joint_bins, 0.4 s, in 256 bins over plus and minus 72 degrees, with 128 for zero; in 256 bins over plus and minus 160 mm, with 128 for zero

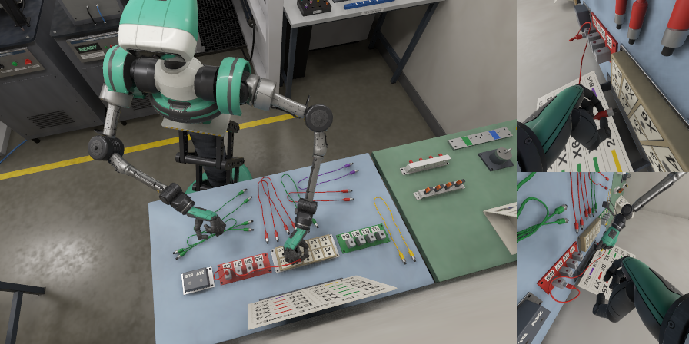R joints 57 13 -80 88 44 -24 -57, 490 207 1026, 79 37 -50, -42 91 0, 14, tips 17 26 106, 17 67 108, 6 43 74, -10 40 66, -21 39 59. L joints 22 82 -62 84 75 19 -65, 494 537 925, 72 51 -47, -57 82 1, 3, tips 18 -33 106, 18 -58 108, 6 -45 62, -10 -43 56, -22 -42 51. Torso joints 382. Base. Camera 703 451 2021, -46 -12 -88, -20 98 -3

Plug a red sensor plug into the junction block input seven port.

128 128 128 128 128 128 128 37 128 128 128 128 128 128 128 128 128 128 128 128 128 128 128 129 123 125 121 118 135 141 0 128 128 128 128 128 128 128 128 128 128 128 128 128 128 128 128 128 128 128
